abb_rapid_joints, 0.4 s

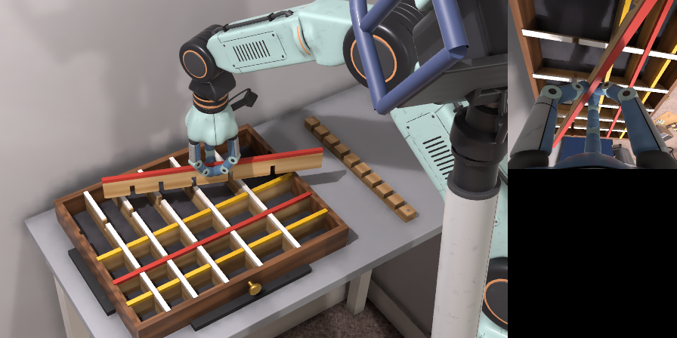R joints -16 32 83 -3 58 -138, 526 154 115, -2 -1 -100, -91 41 1, 2, tips 0 -13 145, 6 4 144, -4 4 145. Torso joints 258. Base. Camera -369 746 1137, 57 -44 -69, -58 -81 3
MoveAbsJ [-16.1,31.9,82.8,-3.0,58.0,-138.2], vmax, fine, tool0;
g_MoveTo 1.8;
Set_thumb [0.0,-13.5,145.5];
Set_index [6.0,4.4,143.9];
Set_middle [-3.9,4.3,145.0];
Set_torso [258.3];
Set_base [0.0,0.0,0.0];

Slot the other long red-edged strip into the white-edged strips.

MoveAbsJ [-19.3,39.6,70.3,-2.9,62.8,-154.2], vmax, fine, tool0;
g_MoveTo 27.4;
Set_thumb [0.0,12.8,128.6];
Set_index [-21.0,-12.5,119.3];
Set_middle [24.5,-14.7,117.6];
